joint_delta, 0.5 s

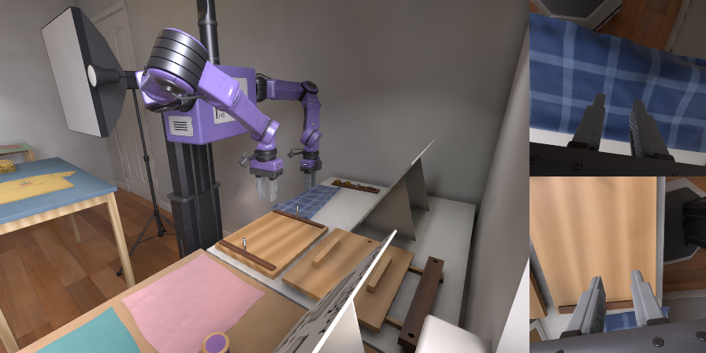R joints 104 34 54 131 -79 -72 29, 322 -95 918, 0 0 -100, -100 7 0, 32. L joints 87 67 53 128 -97 -72 85, 332 247 840, 0 0 -100, 7 100 0, 31. Torso joints 830. Base. Camera 721 -742 1239, -50 80 -32, 85 52 -3

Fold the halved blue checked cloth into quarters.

R496498499497496502500500 L452479511464464531492521 T502 B500500500
